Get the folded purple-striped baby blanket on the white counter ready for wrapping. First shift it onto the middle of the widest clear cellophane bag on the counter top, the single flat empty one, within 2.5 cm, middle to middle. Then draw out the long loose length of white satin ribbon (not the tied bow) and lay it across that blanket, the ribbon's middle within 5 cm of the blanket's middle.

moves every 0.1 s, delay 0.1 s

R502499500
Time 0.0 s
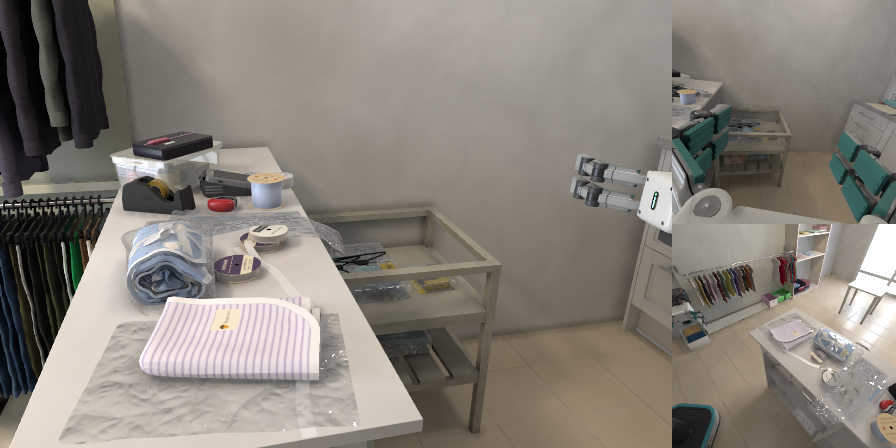C521 R591544411502507600600507497120e635446366

R499499500500499500500
R495498500499498500500
R488498500499495499500
R481499499498492498500
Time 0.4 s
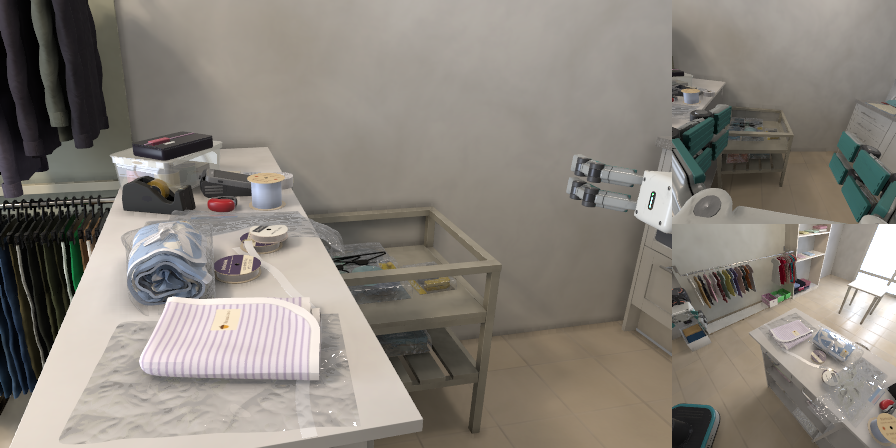C521 R588544411498508600600506501120e636446367

R472499498497489497500
R463499498497486496500
R459499498496484496500
R458499497496483496500
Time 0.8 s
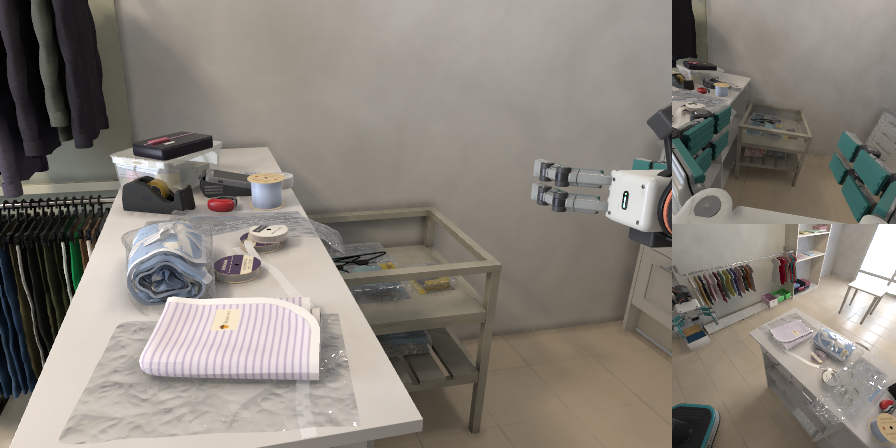C521 R572544410480513597598501520120e637444368

R458499496496482495500
R457499496496482495500
R456498497496482496500
R457499496495482496500
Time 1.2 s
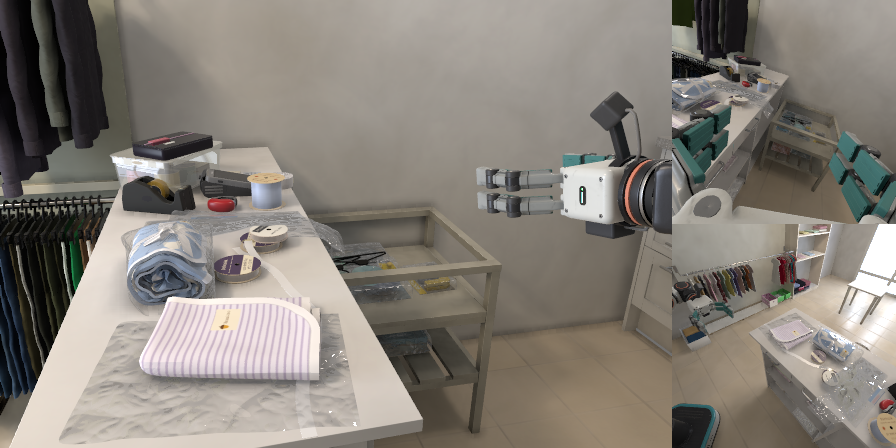C521 R552544409458521588590496544120e638442372

R458499496495482496500
R457498496496482496500
R456501496496482496500
R456505496496482496500
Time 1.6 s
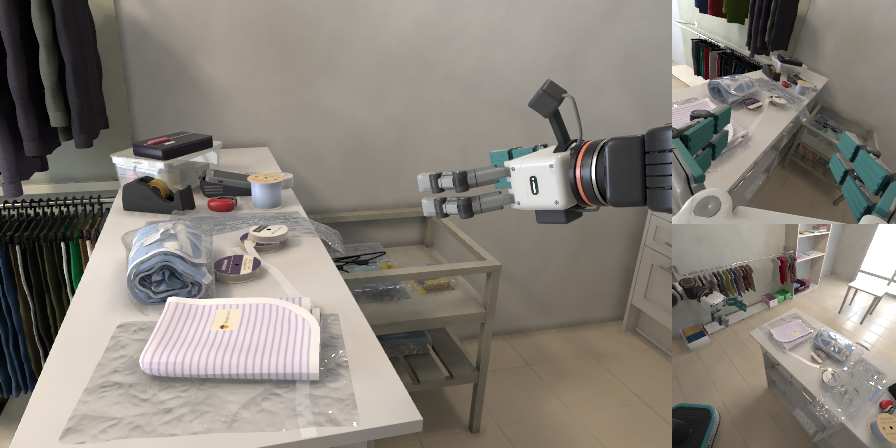C521 R532545407439530573575494566120e638440378

R457509496496482496500
R458514496495483495500
R458519496495483495500
R457524496496482496500
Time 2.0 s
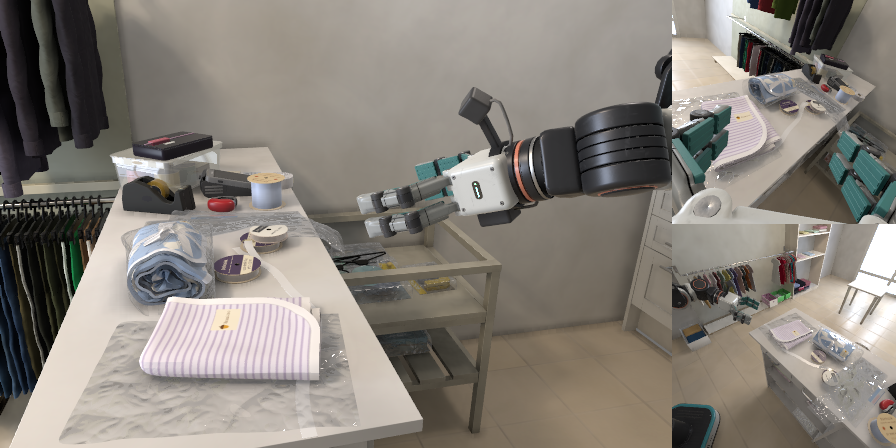C521 R513552406425539554556494583120e633444383

R458527496496482496500
R459528496495483496500
R460527496495483496500
R460527497496483496500
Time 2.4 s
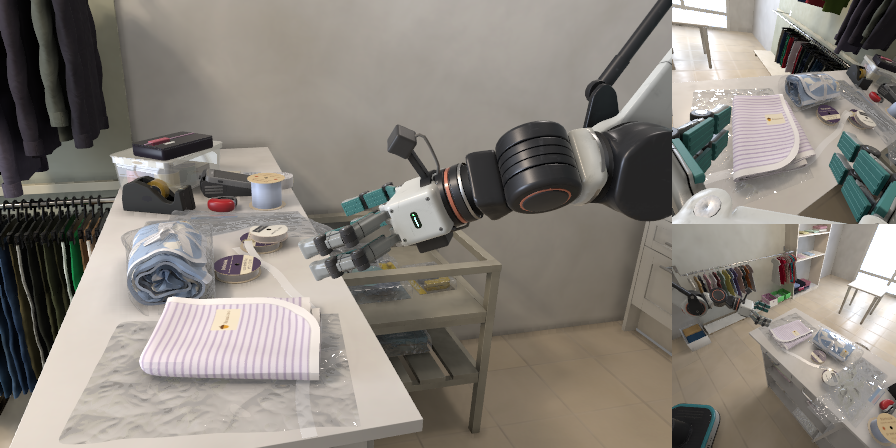C521 R493565404417547531533496594120e624454389

R464524497496485496500
R472519497496488497500
R481513498497491498500
R488508499498494498500
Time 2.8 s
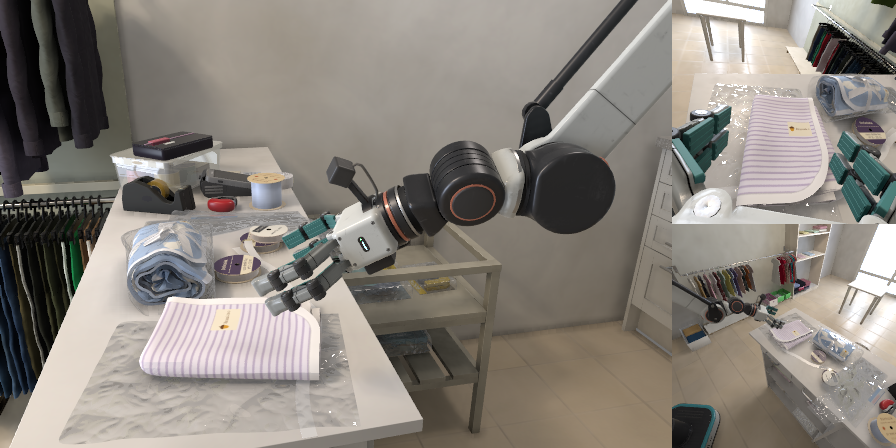C521 R480574403416552514516499599120e617464394

R494503500499496499500
R499500500
hold
hold
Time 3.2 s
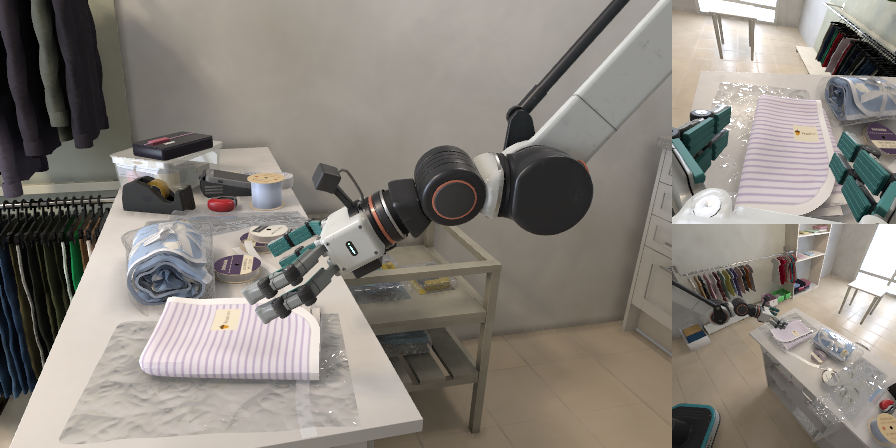C521 R478575403416553510512500599120e616465395

hold
hold
R502497500
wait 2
R502499500500500500496
R499501499
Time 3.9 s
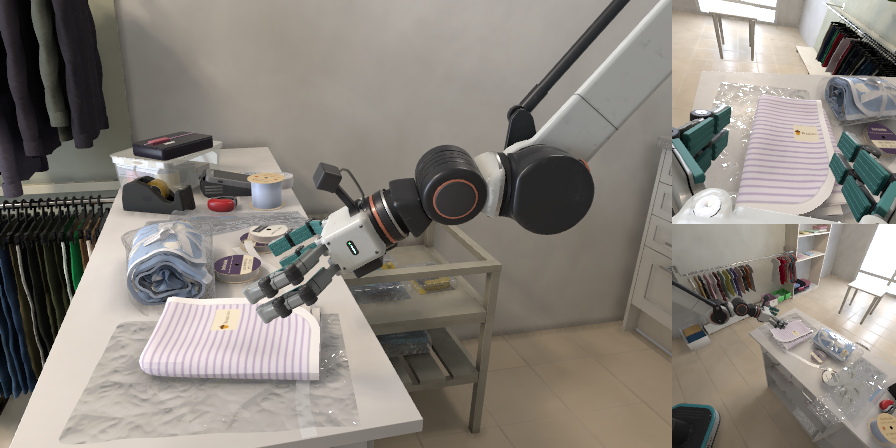C521 R478575403416553510512500599120e616465395

R496505498501500500484
R491511496502500500500
R487517494502500500483
R485521494502501500500
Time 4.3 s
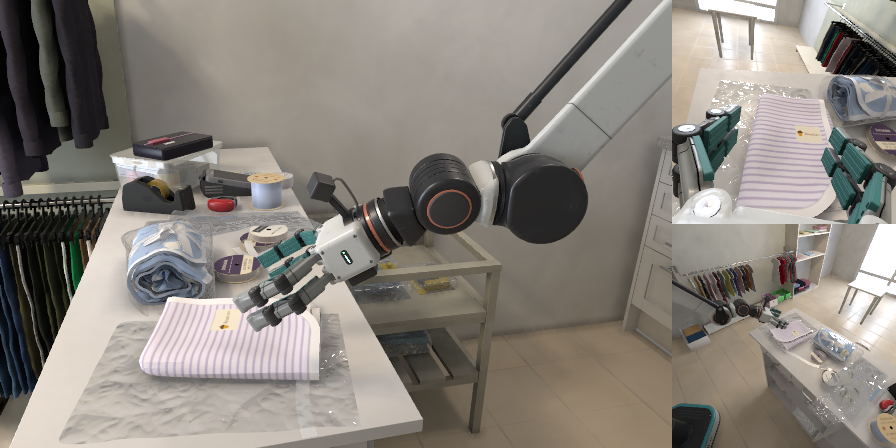C521 R474581401416553511512498599095e613472394

R485523494502501500493
R489522495502500500500
R493520497
R497516499
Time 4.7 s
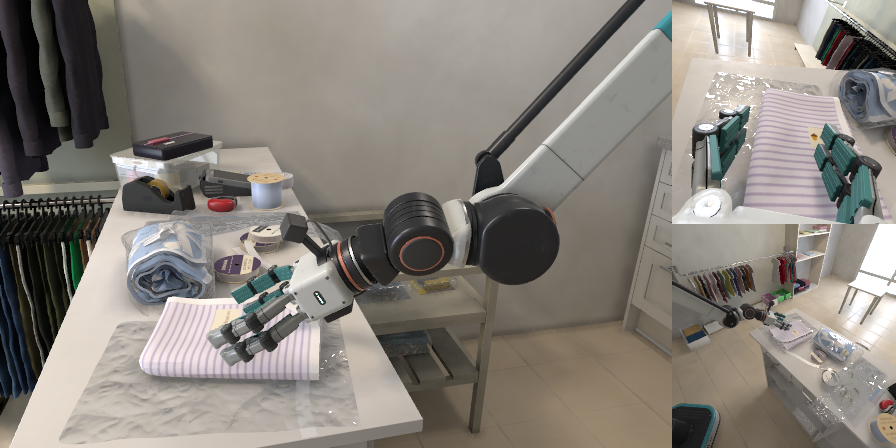C521 R468592399416553513513495599088e608483392

R499511500
R500506500
R501503501500500500486
R503500504
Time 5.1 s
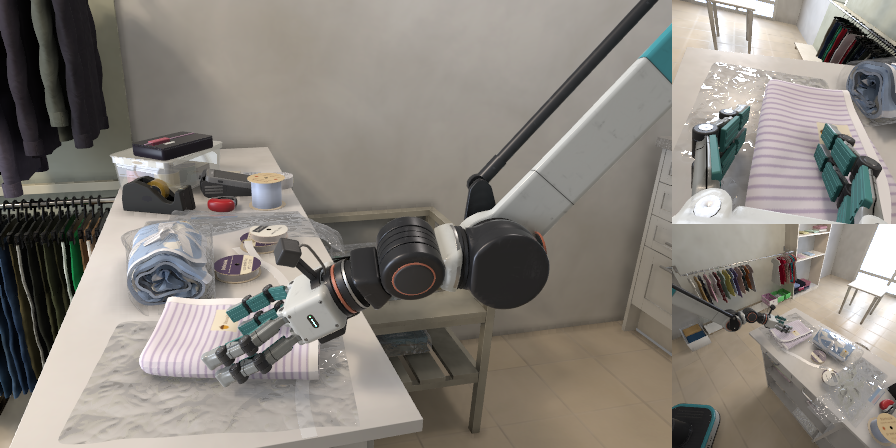C521 R467596399416553514513495599088e607487392

R504498506500500500472
R504497508
R504497508500500500460
R504497508500500500460
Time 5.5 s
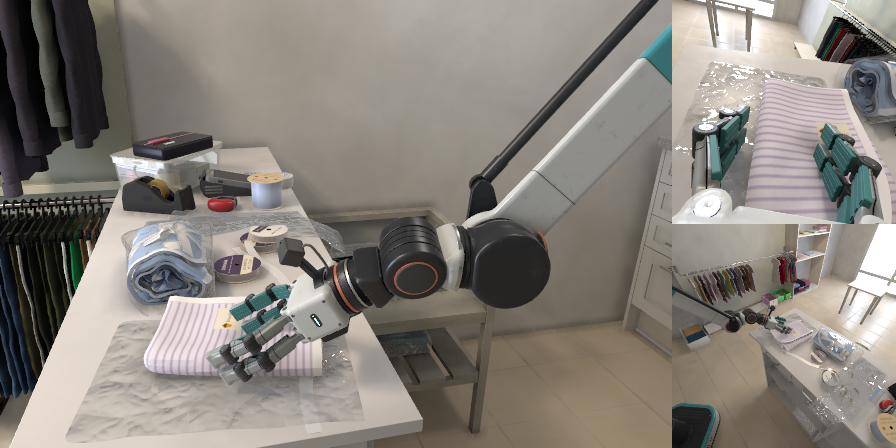C521 R469595402416553514513494599088e607486394

R504497508499500500460
R503497508499500500460
R502498508500500500490
R502499508500500500490
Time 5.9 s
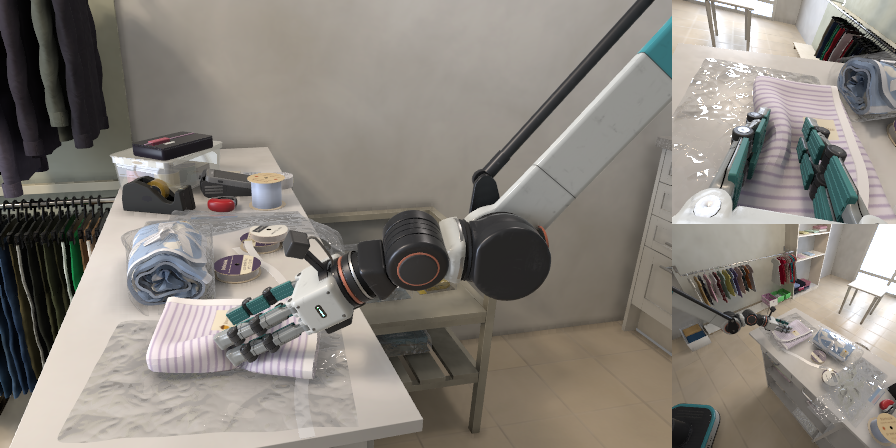C521 R470594405416553514513494599037e607485395

R502499508499500500490
R502499506499500500490
R501499503500500500490
R501499500500500500490
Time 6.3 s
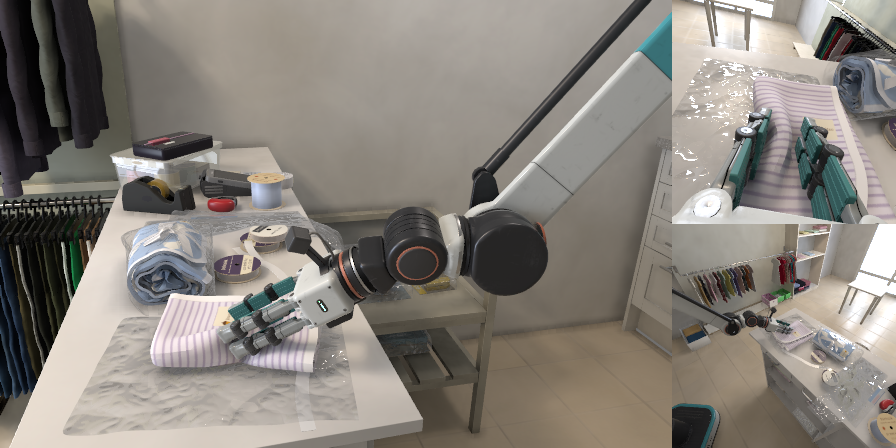C521 R470594407416553513513495599029e607485397

R501500500500500500490
R501499500500500500490
R501499500500500499490
R501499500499500499490
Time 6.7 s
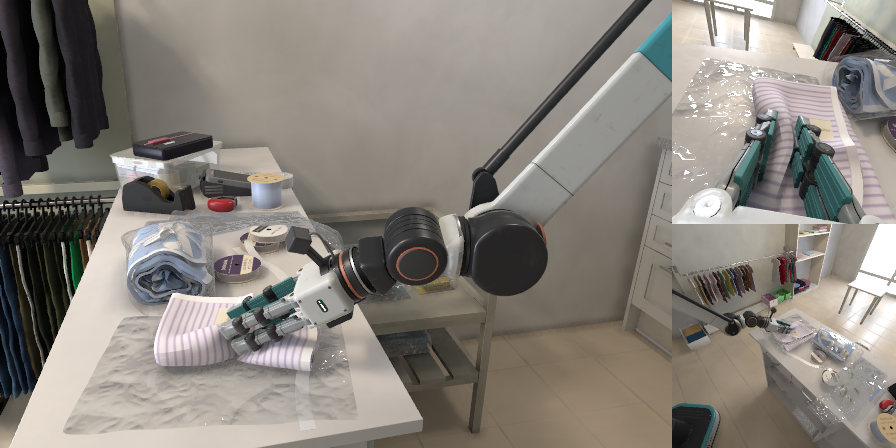C521 R470594407416553514513494599025e607485397

R501499500499500500490
R502499500500500500490
R502500500500500500491
R501500500500500500491
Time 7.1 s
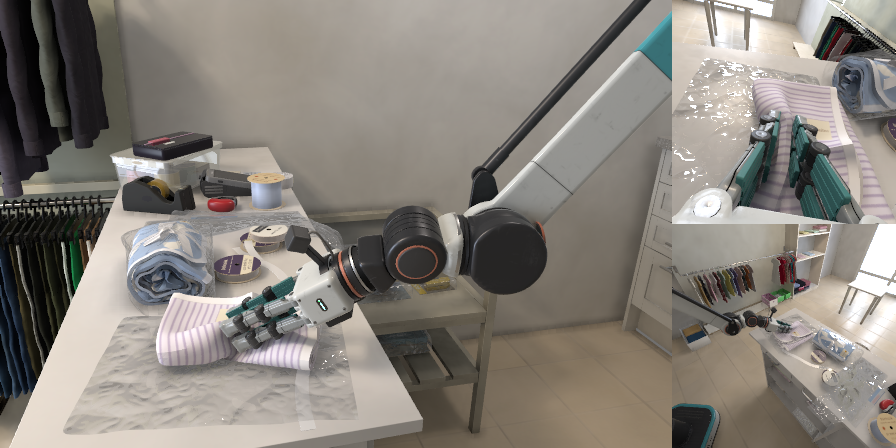C521 R470594407416553514513494599015e607485397

R501500500500500500493
R501499500499500500493
R501500500499500499494
R502498500500500499494
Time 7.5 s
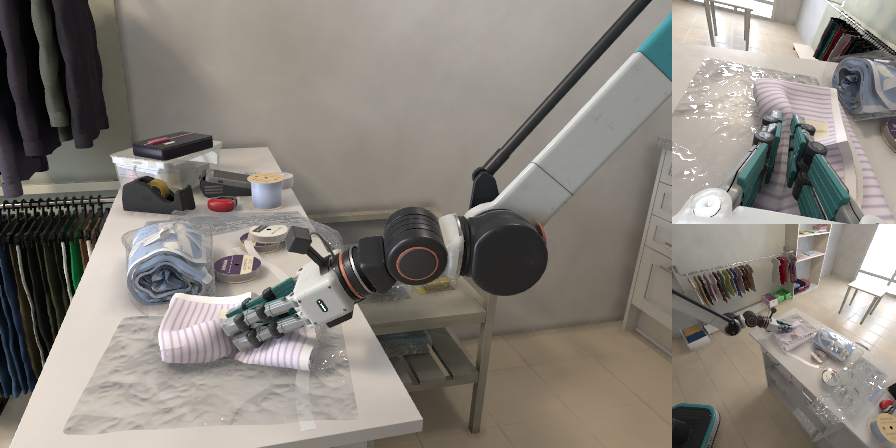C521 R470594407416552513512495599013e607485397

R502493500500501500494
R502487502500501501500
R502479504500500502500
R503471508500500503500
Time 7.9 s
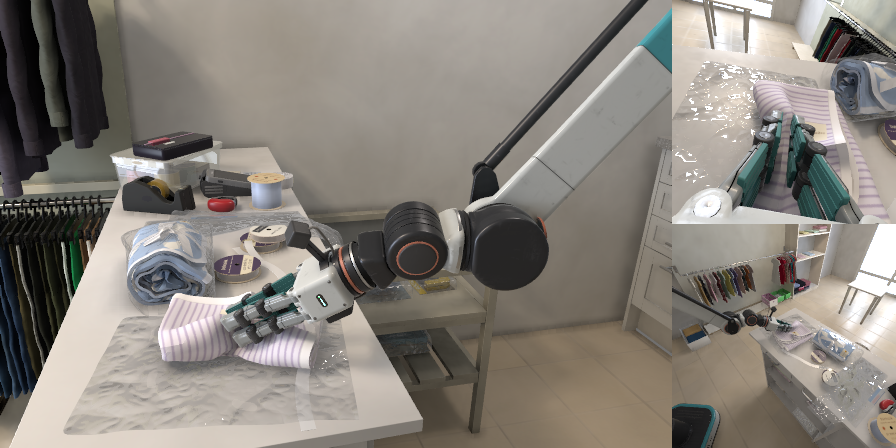C521 R470591408416552514513494599012e609481397

R503465512500500504500
R503463516500501505500
R503464520501502505500
R502464520501502504500
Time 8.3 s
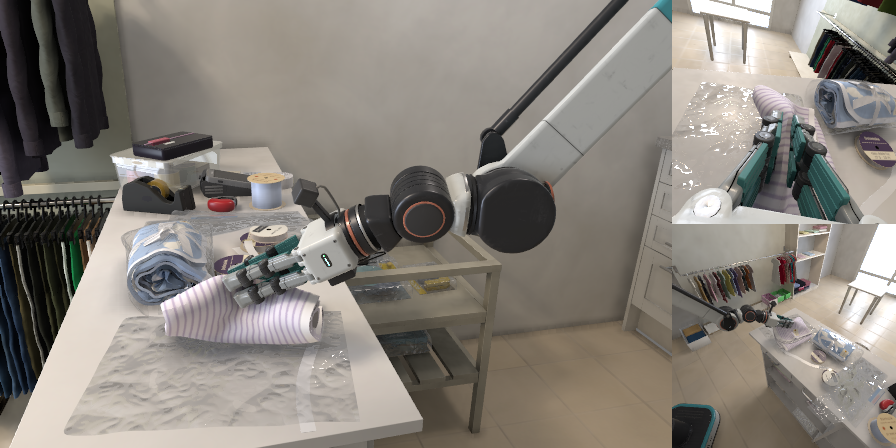C521 R471575415413547515514495599012e613471400

R502464519500502503500
R502465516500502502500
R502469510
R501475505501501501500
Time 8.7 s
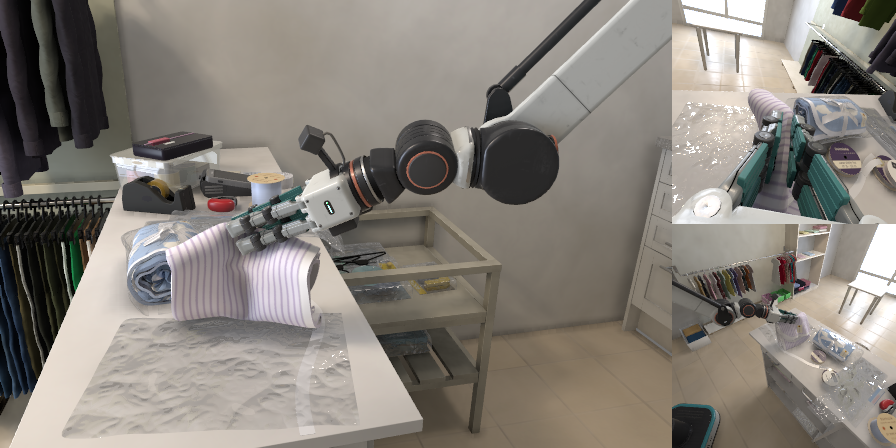C521 R471562421412545517517495599012e618462402

R501482501
R502488500
R502494500
hold
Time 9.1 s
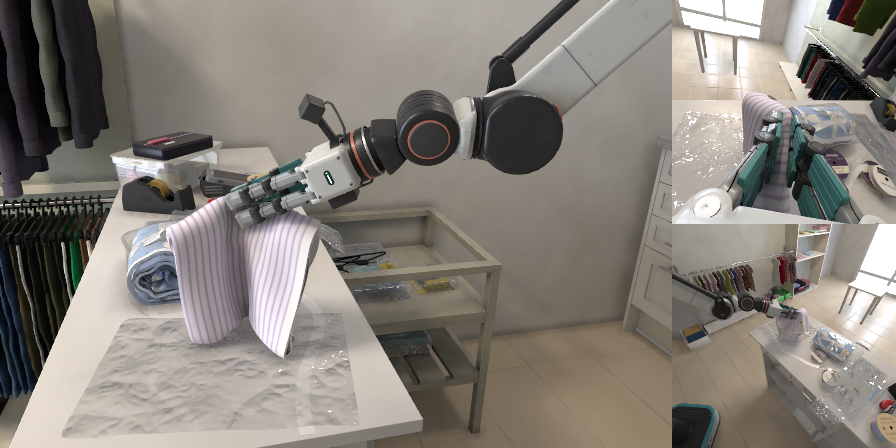C521 R471556421412544518517494598012e620459402

hold
hold
hold
hold
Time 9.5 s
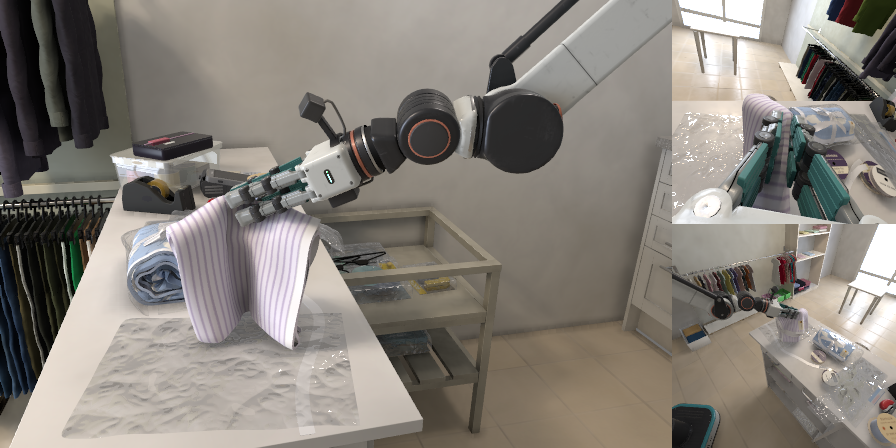C521 R471556421412544518517494598012e620459402

hold
hold
hold
hold
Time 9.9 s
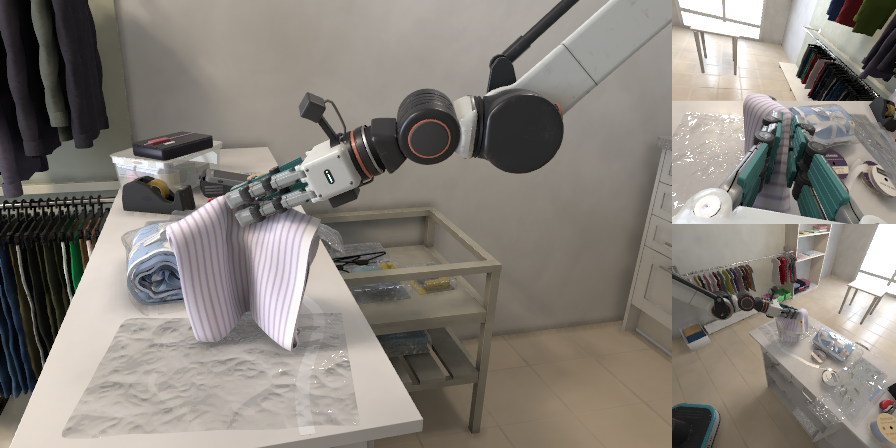C521 R471556421412544518517494598012e620459402

hold
hold
hold
hold
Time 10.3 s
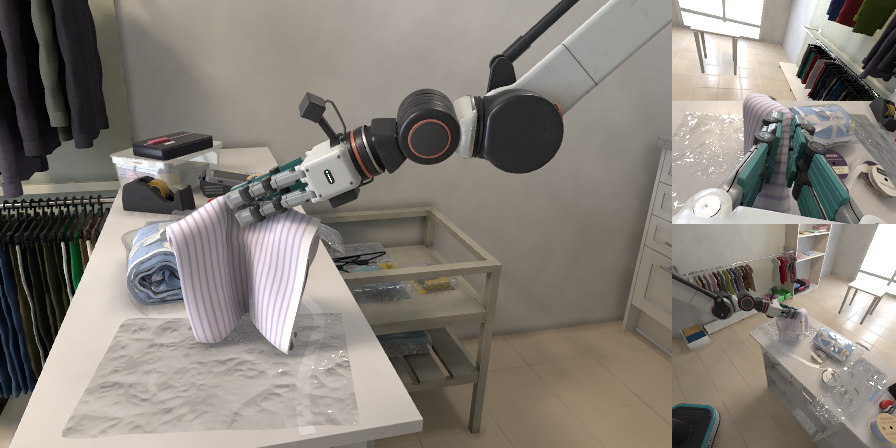C521 R471556421412544518517494598012e620459402

hold
hold
hold
R502497501
R502497504
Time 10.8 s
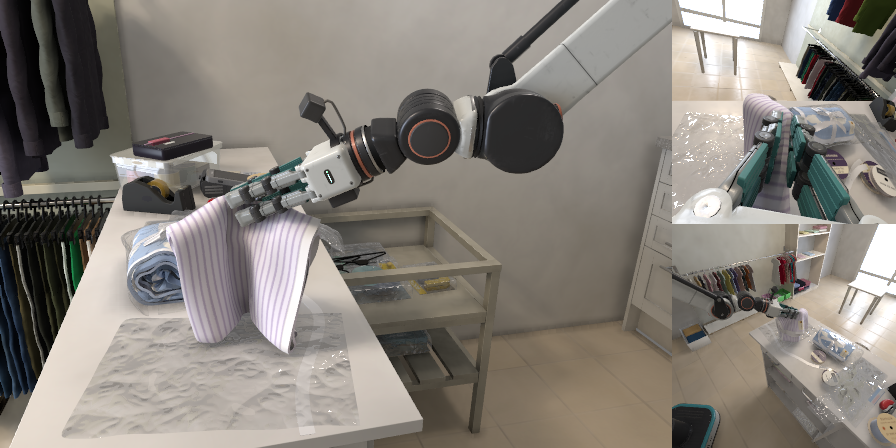C521 R471556421412544518517494598012e620459402

R501497508500501501500
R501498511
R500499511500502500500
R500503505500501500500
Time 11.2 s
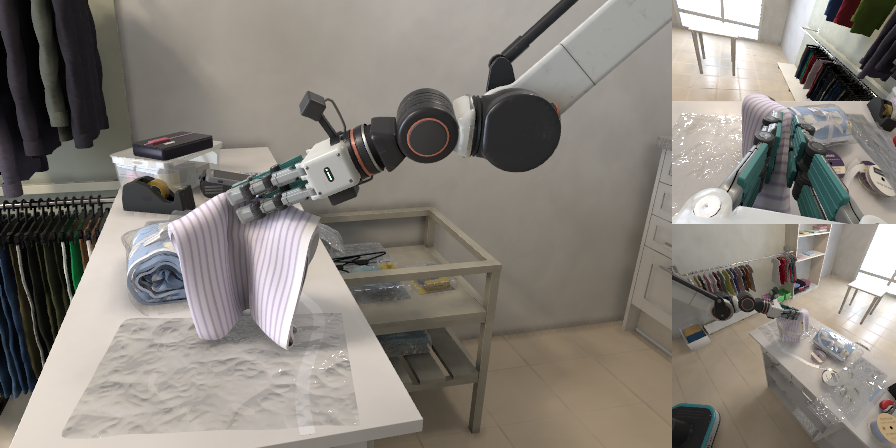C521 R471556425412544519518495598012e620460403

R499508496
R498512486500499500500
R498514479
R499513479500499500500
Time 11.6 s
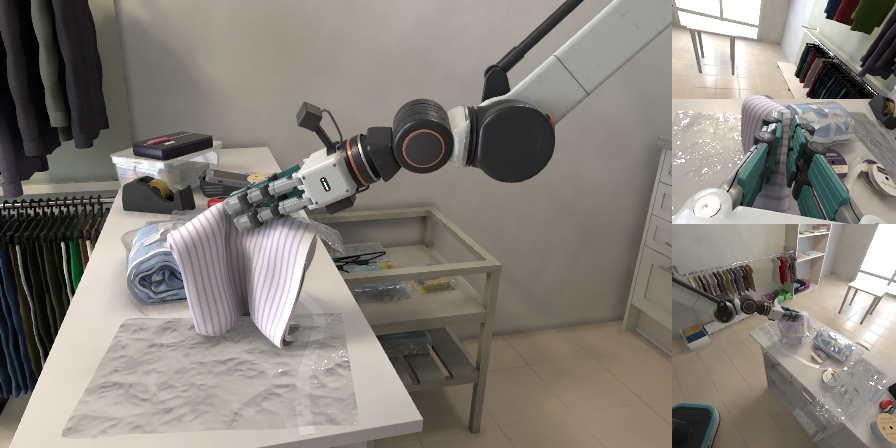C521 R469561421412544518518495598012e617464401

R499510482
R500506488500499500500
R501503493
R501500497
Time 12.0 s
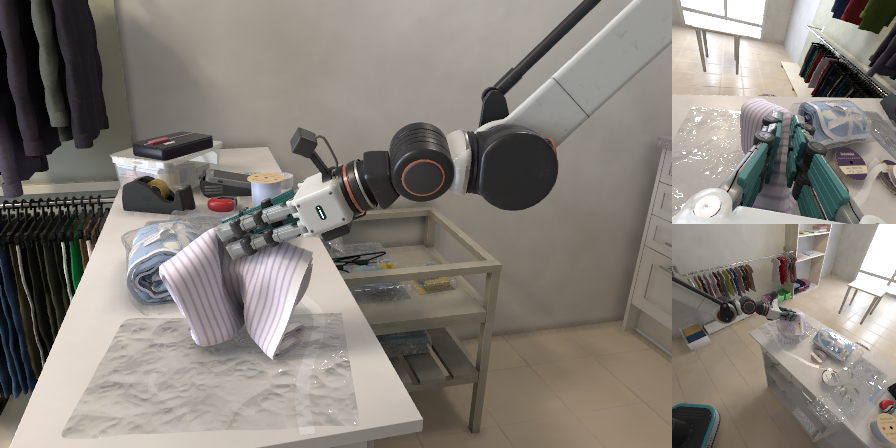C521 R468565415412544517516494598012e615467399

R501498499
hold
hold
hold
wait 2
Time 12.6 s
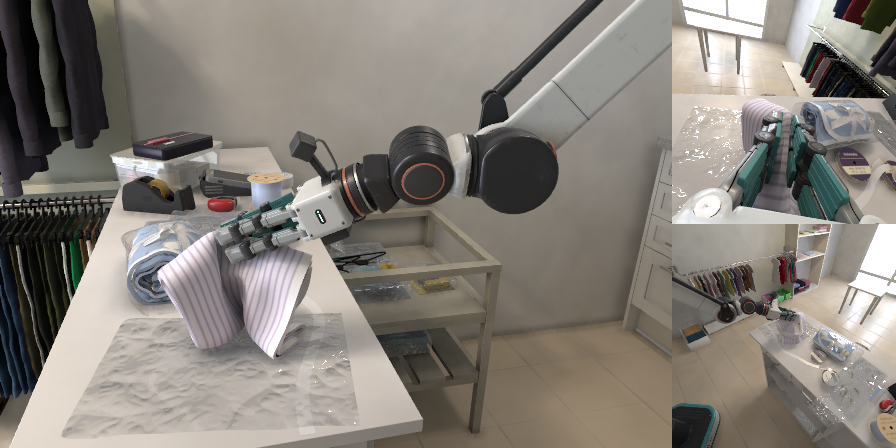C521 R468566414412544517516494599012e615467399

R502497501
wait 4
R501500497
R500503493
R499507486
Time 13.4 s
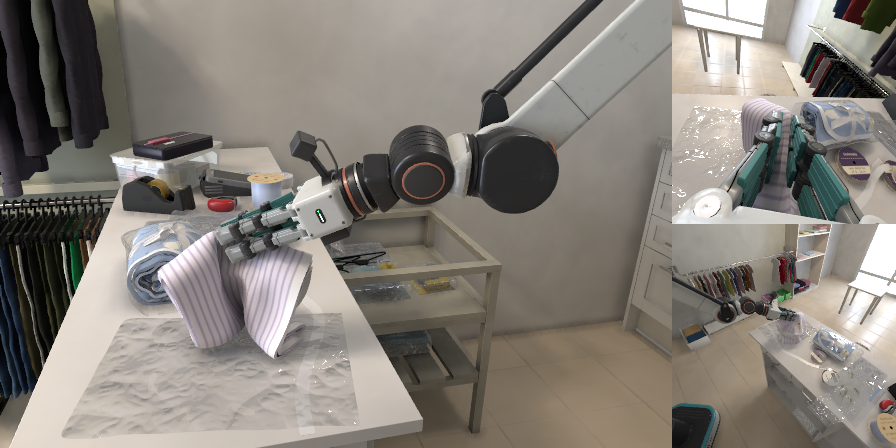C521 R468567413412544517516495599012e615468398

R499511481
R498516478499500498500
R497520476499500497500
R497524477499500497500
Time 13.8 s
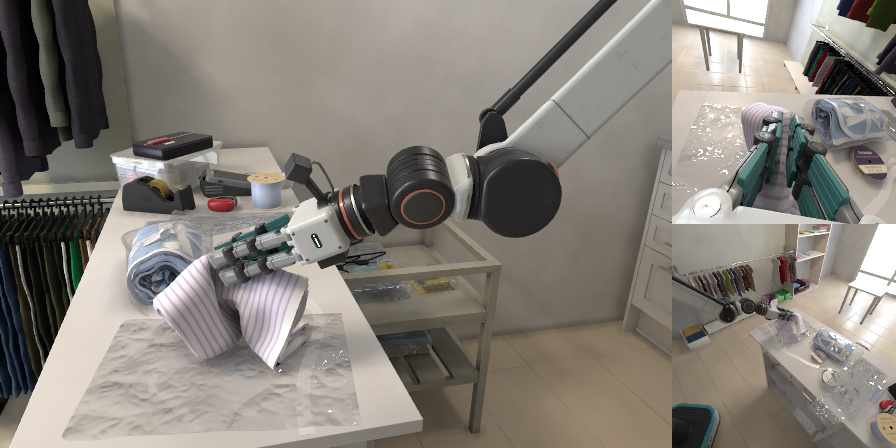C521 R467573404413545517516495599012e612473393

R497525478500500497500
R497525480499501496500
R498524483499501496500
R499520487499500497500
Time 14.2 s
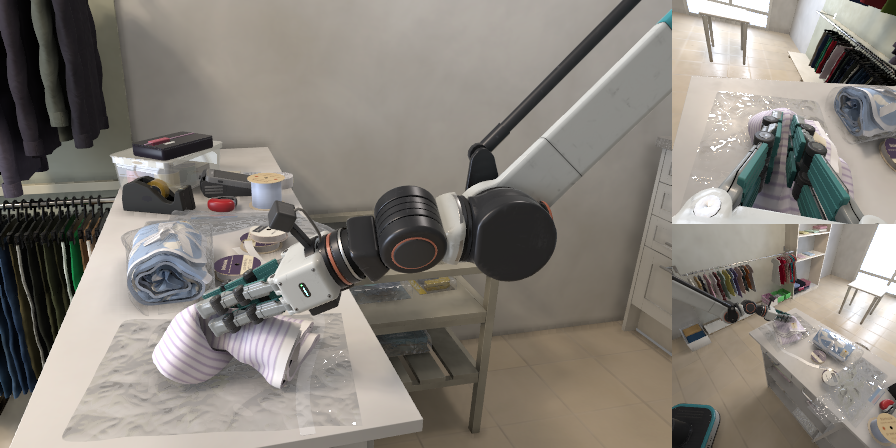C521 R464585395415550517517495598012e608483389

R500515490500500498500
R500510494500500498500
R501505496
R501502498
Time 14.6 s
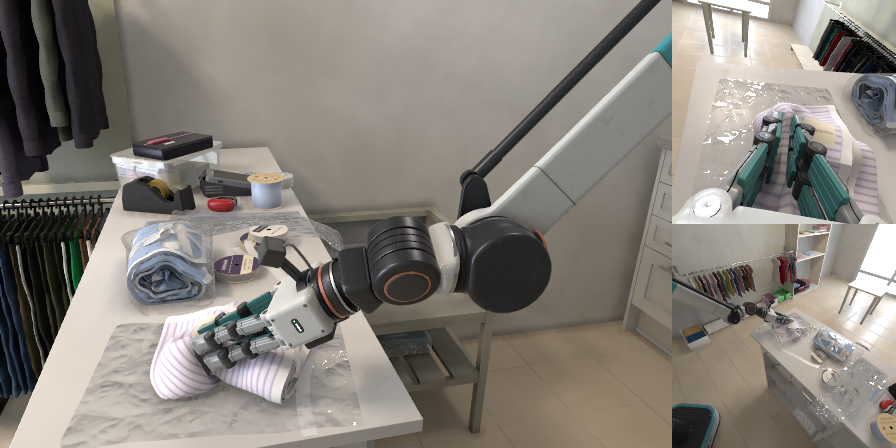C521 R464592391417553517516494598012e607487387

hold
hold
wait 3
R501496502499500500500
R501492506
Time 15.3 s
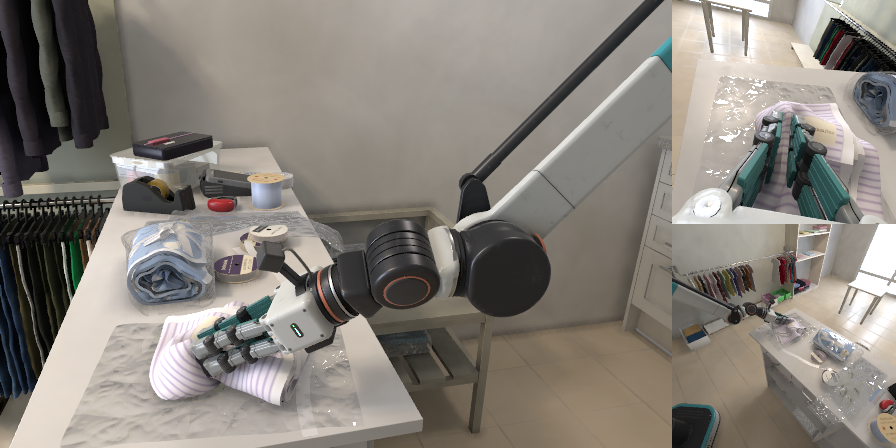C521 R464592391417553517516494598012e607487387

R503485511499500502500
R504478516500500503500
R505471521500500503500
R505468523500500504500
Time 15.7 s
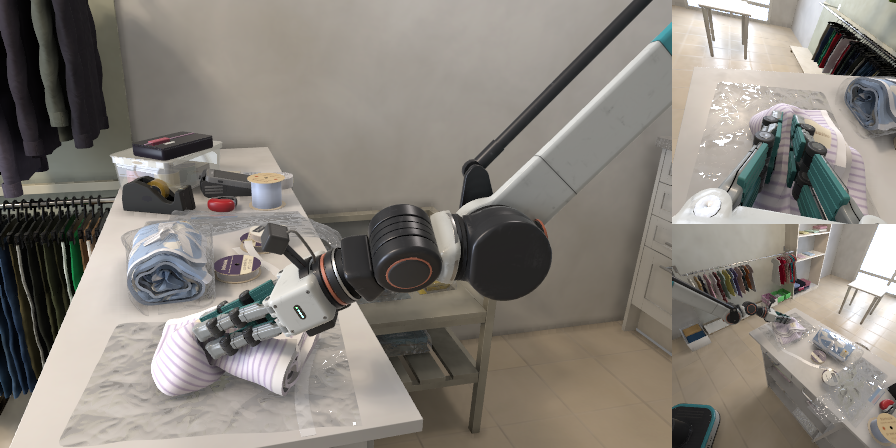C521 R465585396415551517516495599012e609480391

R506466524501500504500
R506465525501500504500
R506466525501500503500
R505466525501500503500
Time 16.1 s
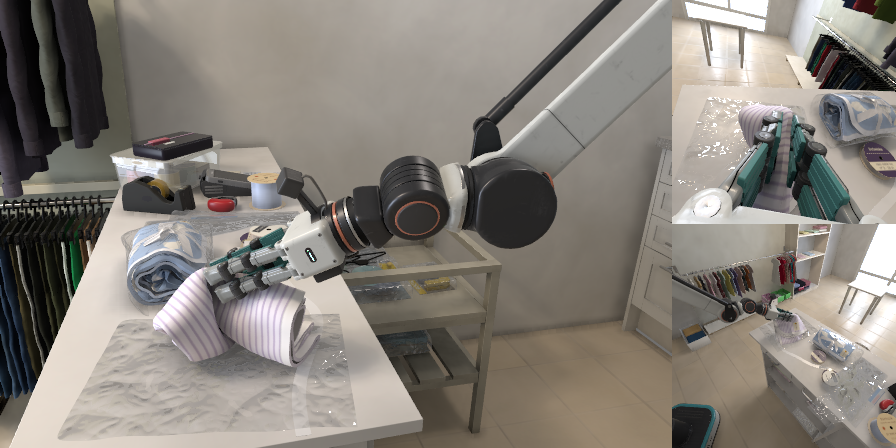C521 R467569408413546517516495599012e614469396

R505466524
R506465524500501501500
R505464523500501501500
R505465522500501501500
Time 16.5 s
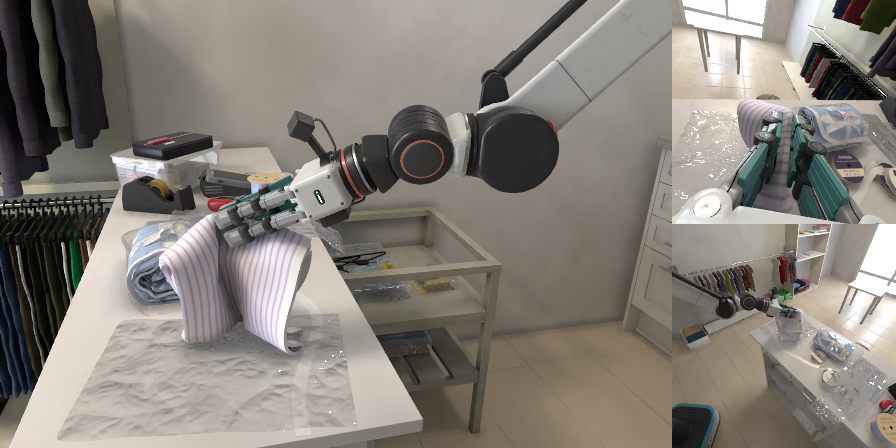C521 R469555418412545517517495598012e620460401

R504468519500502501500
R504472515
R503479511
R502487507
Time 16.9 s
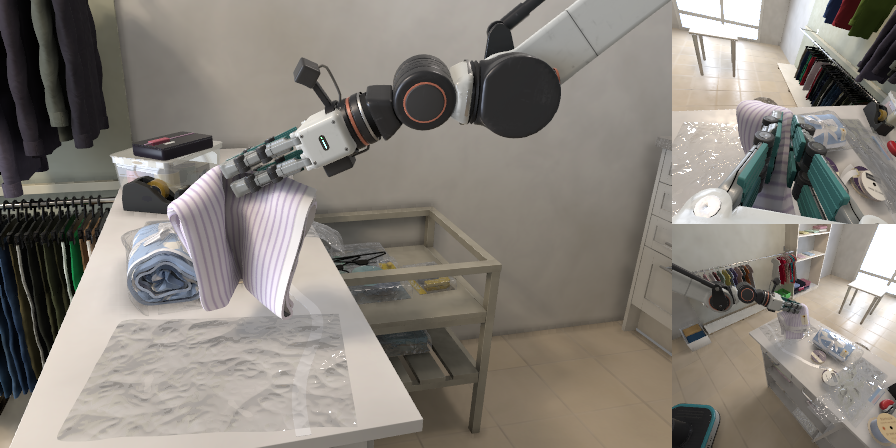C521 R470544425412544519518495598012e625453403

R502493503
hold
hold
hold
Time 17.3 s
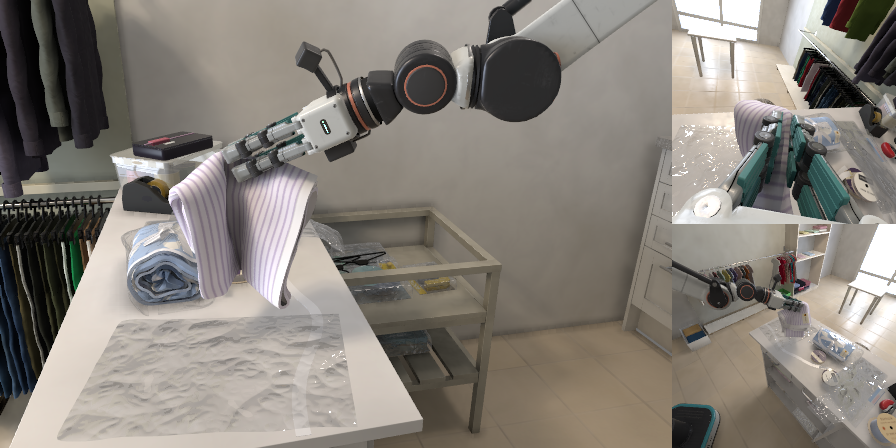C521 R470542426412544519518495598012e625452403

hold
hold
hold
hold
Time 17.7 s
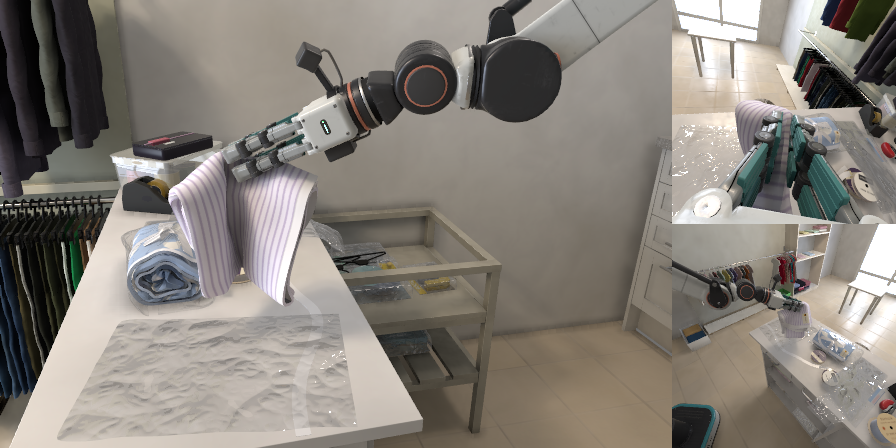C521 R470542426412544519518495598012e625453403

hold
hold
hold
hold
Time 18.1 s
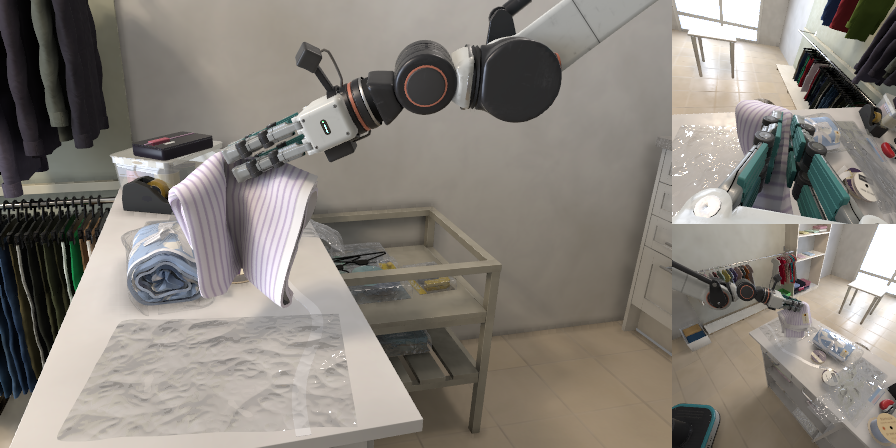C521 R470542426412544519518495598012e625453403

hold
hold
hold
hold
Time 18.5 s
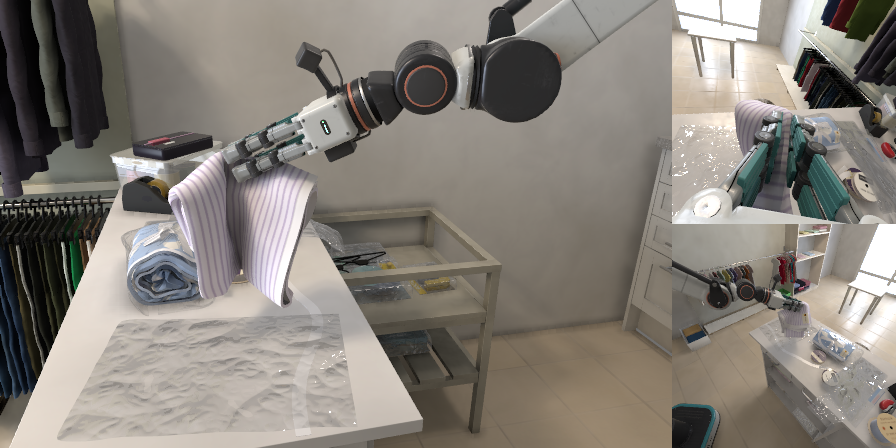C521 R470542426412544519518495598012e625453403

hold
hold
hold
hold
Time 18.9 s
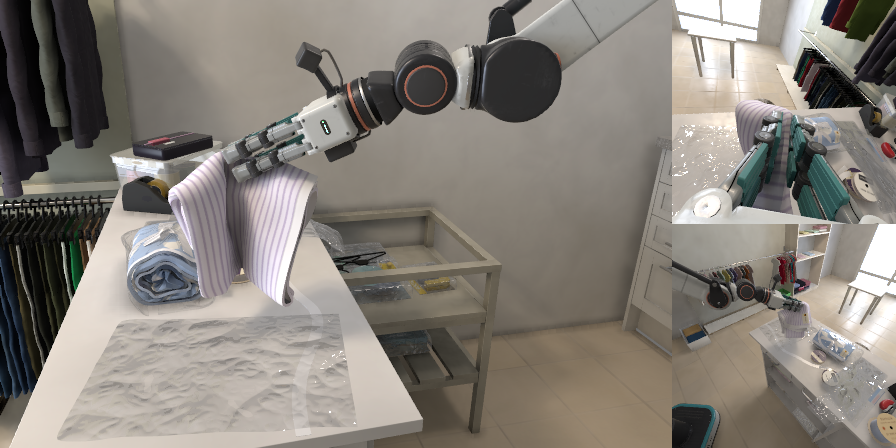C521 R470542426412544519518495598012e625453403

hold
hold
hold
R502498501499501501500
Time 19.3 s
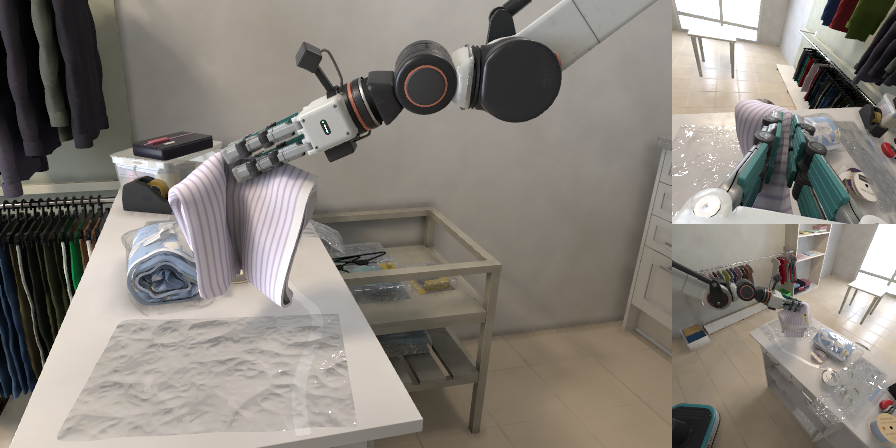C521 R470542426412544519518495598012e625453403

R502499502497502502500
R503500504493503503500
R504500506490504503500
R504501508488505504500
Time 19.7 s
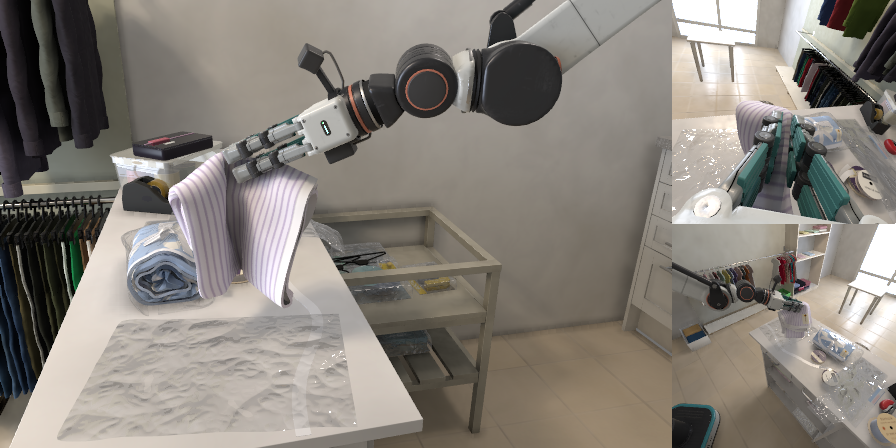C521 R470543427411543518522503598012e625453404

R504502509486506505500
R505502509485507506500
R505502509485506506500
R505502509485506506500
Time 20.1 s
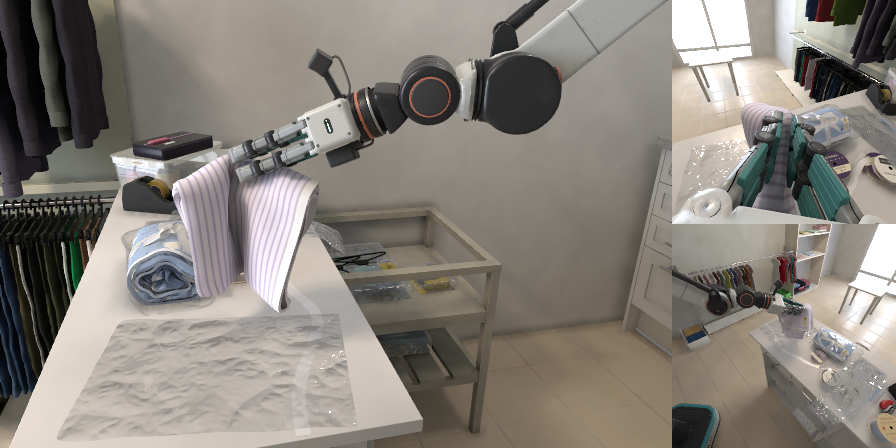C521 R472544431410539518529525592012e624454406

R504502509485506505500
R504502508485506505500
R505502509485506506500
R505502509485506506500
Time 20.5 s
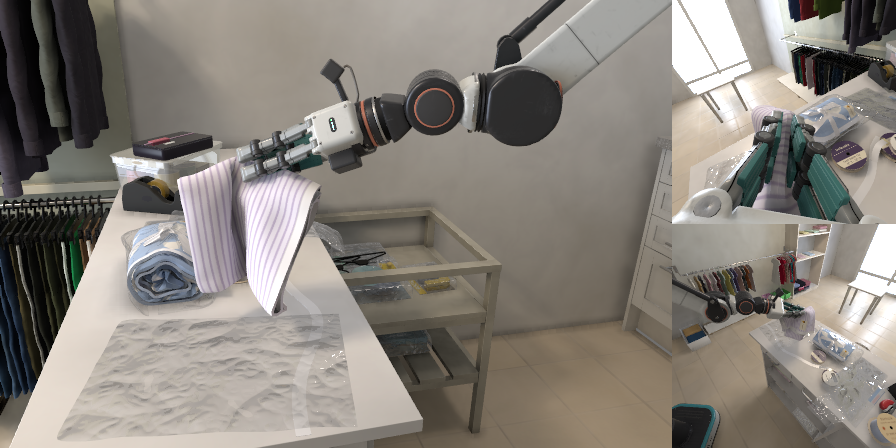C521 R473547435408535517534550579012e624455408

R505502509485506505500
R504502507486506505500
R504501506489505504500
R503500504493503503500
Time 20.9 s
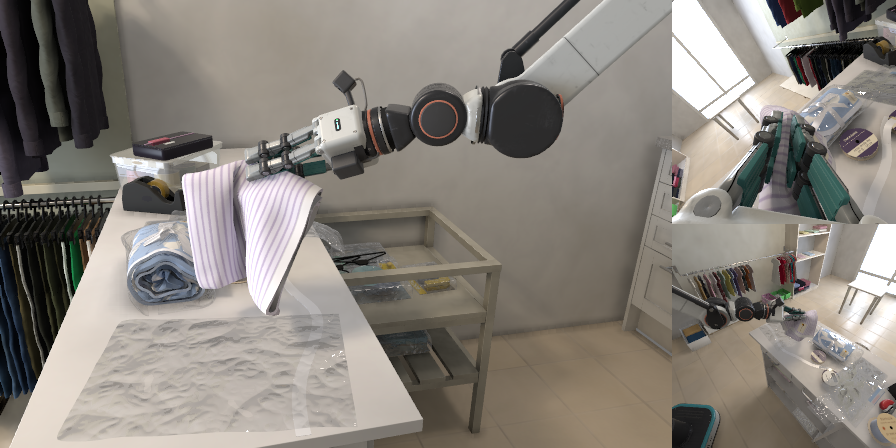C521 R474548438407532518536566566012e623457410

R502499503495502502500
R502498502
hold
hold
